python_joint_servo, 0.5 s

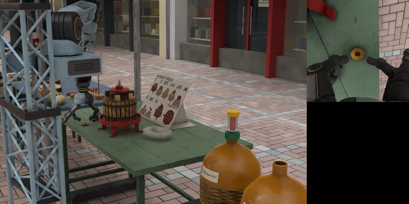R joints -48 77 16 77 -32 30 -81, 448 630 33, 0 -1 -100, -95 32 0, 48, tips 0 -37 159, 30 125 157, 0 34 160, -30 125 157. Torso joints 702. Camera -624 -1579 707, 57 79 -23, 81 -58 -1
arm.servo_j([-0.844, 1.349, 0.273, 1.347, -0.559, 0.530, -1.414])
arm.gripper.move(0.048)
arm.move_thumb(0.000, -0.037, 0.159)
arm.move_index(0.030, 0.125, 0.157)
arm.move_middle(0.000, 0.034, 0.160)
arm.move_ring(-0.030, 0.125, 0.157)
torso.move(0.702)

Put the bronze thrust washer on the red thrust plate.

arm.servo_j([-0.851, 1.404, 0.264, 1.308, -0.567, 0.511, -1.412])
arm.gripper.move(0.047)
arm.move_thumb(0.000, -0.035, 0.158)
arm.move_index(0.030, 0.125, 0.156)
arm.move_middle(0.000, 0.033, 0.160)
